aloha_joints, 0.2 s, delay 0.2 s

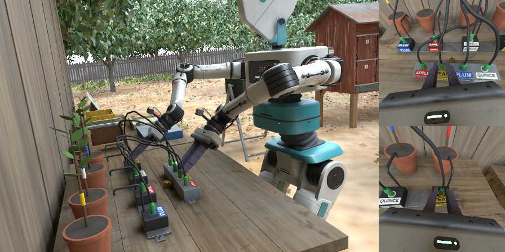R joints 95 27 -122 88 -142 61 105, 679 -208 868, 74 -22 -64, -29 -96 0, 26. L joints 93 21 -117 108 -148 75 110, 572 78 873, 76 4 -64, 6 -100 0, 26. Torso joints 339. Base. Camera 944 1036 1266, -39 -89 -23, -91 42 -9
[1.619, 0.371, -2.034, 1.892, -2.587, 1.307, 1.928, 0.20, 1.657, 0.464, -2.121, 1.535, -2.474, 1.070, 1.836, 0.20, 0.339, 0.000, 0.000, 0.000]

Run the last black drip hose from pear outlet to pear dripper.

[1.640, 0.384, -2.020, 1.953, -2.575, 1.352, 1.937, 0.20, 1.686, 0.490, -2.112, 1.609, -2.473, 1.112, 1.849, 0.20, 0.338, 0.000, 0.000, 0.000]
